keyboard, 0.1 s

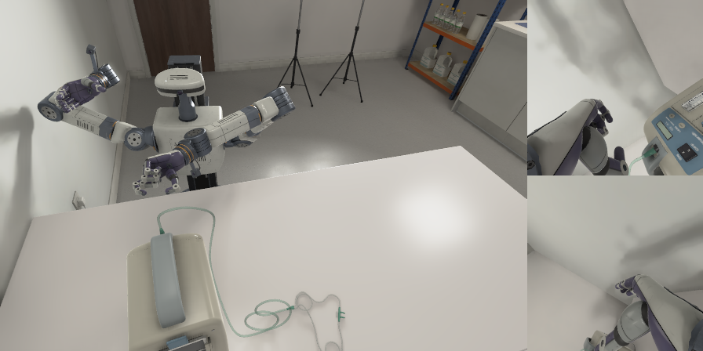R -535 444 810, 57 -15 -81, -81 0 -58, 96, tips 15 -12 123, 21 106 124, 4 106 125, -13 107 122, -28 104 102. L -261 562 513, 13 0 -99, 99 0 13, 29, tips 16 -16 107, 16 -77 107, 7 -44 74, -10 -40 66, -22 -39 59. Camera 1628, 2 69 73, 100 -3 0

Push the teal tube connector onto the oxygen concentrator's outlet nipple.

-
